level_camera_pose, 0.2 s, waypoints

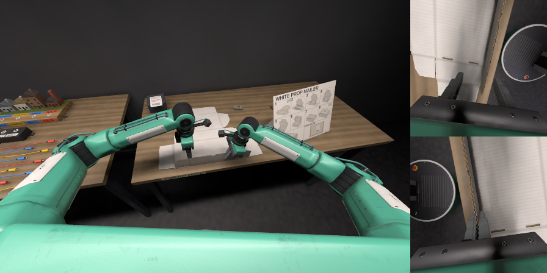R 110 616 394, -31 95 -4, -17 -1 99, 2. L -76 543 384, 0 100 1, 16 1 -99, 62. Base. Camera 662, 0 76 65, 100 0 0
R528654349469595496483499599002 L481636346500600501516501401062 B500500500

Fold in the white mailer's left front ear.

R528655348469595495483500599000 L476636333500600500516500401062
